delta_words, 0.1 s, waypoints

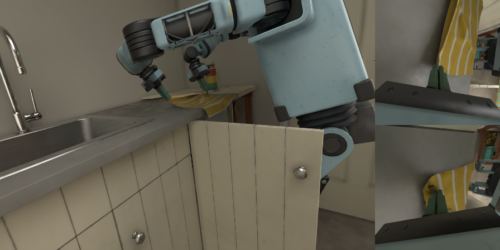R 86 110 1087, 29 93 -24, 85 -36 -38, 2. L -107 105 906, 53 84 12, 72 -37 -58, 2. Base. Camera 1064, -3 26 96, 99 12 0

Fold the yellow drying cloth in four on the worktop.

R left 28 down 5 away 23 tipaway 0 close 2 L left 29 down 6 away 22 tipaway 1 tipleft 1 open 2 B500500500
